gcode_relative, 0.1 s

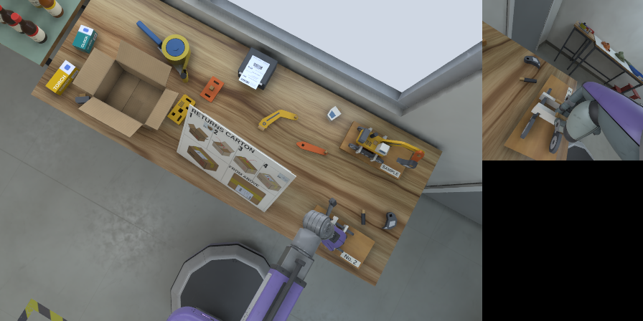R 575 -154 120, 7 6 -100, -19 -98 -8, 5, tips 15 39 121, 24 58 122, 6 60 122, -8 28 69, -17 31 60. Base. Camera 533 188 1416, 10 4 -99, 44 -90 1

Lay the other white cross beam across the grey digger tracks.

G91 G1 X0.5 Y0.5 Z-1.5 A-0.2 B0.0 C0.0 S0.0
